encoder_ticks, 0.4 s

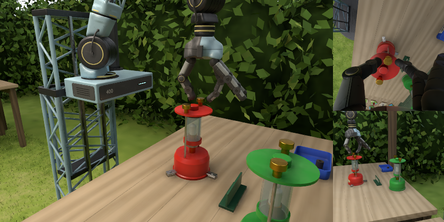R joints -29 17 -37 123 15 45 -33, 565 -29 251, 0 0 -100, 96 27 0, 35, tips 0 -31 176, 30 124 158, 0 28 178, -30 123 158. Torso joints 569. Camera 876 -686 426, -53 79 -31, 83 56 0
1715,2238,1623,3449,2215,2557,1671,35,0,-31,176,30,124,158,0,28,178,-30,123,158,569

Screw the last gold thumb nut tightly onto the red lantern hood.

1806,2223,1729,3446,2166,2554,1256,35,0,-31,175,30,126,156,0,28,177,-30,124,157,569
